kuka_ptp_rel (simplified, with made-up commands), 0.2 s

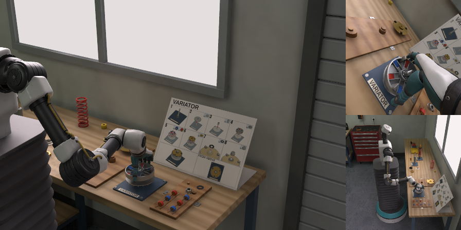R joints -18 41 110 43 -51 -7, 369 -368 69, 0 0 -100, 95 31 0, 96, tips 15 -24 117, 21 123 113, 4 119 117, -13 118 115, -27 112 96. Torso joints 439. Base. Camera -1043 -1230 1028, 82 41 -40, 45 -89 0

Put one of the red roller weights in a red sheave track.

PTP_REL {A1 -0.22, A2 0.49, A3 0.43, A4 0.07, A5 0.02, A6 0.52}
SET_thumb({thumb_x -1.0, thumb_y 1.4, thumb_z 0.8})
SET_index({index_x -0.1, index_y -2.7, index_z 3.1})
SET_ring({ring_x 0.0, ring_y 2.8, ring_z -1.9})
